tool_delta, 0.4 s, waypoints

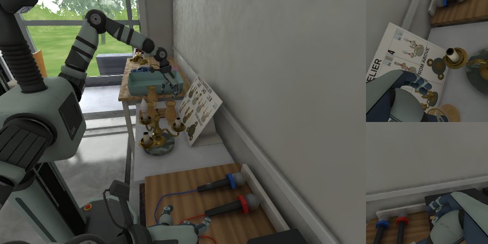R 14 360 197, 25 57 78, 95 -1 -30, 47, tips 12 -1 104, 12 79 105, 5 37 62, -9 34 55. L -76 400 886, -29 95 8, -92 -30 25, 50, tips 13 -8 105, 19 -70 105, 5 -71 105, -8 -33 55. Base. Camera 648, 1 55 83, 100 -1 0

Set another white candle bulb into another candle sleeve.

R500500500500500500499t500499500i500500500m500500500 L377513568504516447501t500500500i500500500m500500500r500500500 B500500500
